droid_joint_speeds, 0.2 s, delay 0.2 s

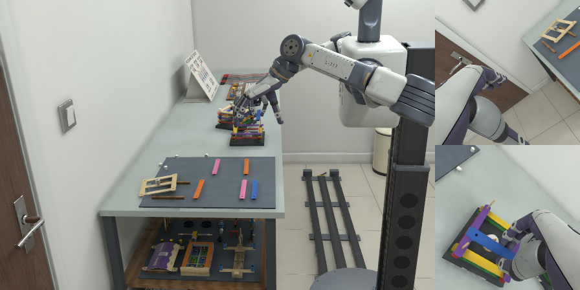R joints 62 89 -81 120 56 -43 41, 469 -395 134, 1 0 -100, 100 8 1, 15, tips 15 32 124, 23 62 126, 7 62 125, -10 41 63, -21 39 57. L joints 67 106 -40 133 94 -74 33, 374 388 368, 0 0 -100, -100 0 0, 96, tips 15 12 123, 21 -106 124, 4 -106 125, -13 -107 122, -28 -104 102. Torso joints 747. Base. Camera 236 1556 761, 20 -91 -37, -98 -20 -6

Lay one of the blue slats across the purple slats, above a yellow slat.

[-0.04, -0.02, -0.03, -0.02, -0.08, 0.05, 0.05, 1.00, 0.000, 0.000, 0.000, 0.000, 0.000, 0.000, 0.000, 0.000, 0.000, 0.000, 0.000, 0.000, 0.000, 0.000, 0.000, 0.00, 0.00, 0.00, 0.00, 0.00, 0.00, 0.00, 0.00, 0.000, 0.000, 0.000, 0.000, 0.000, 0.000, 0.000, 0.000, 0.000, 0.000, 0.000, 0.000, 0.000, 0.000, 0.000, 0.000, 0.000, 0.000, 0.00]
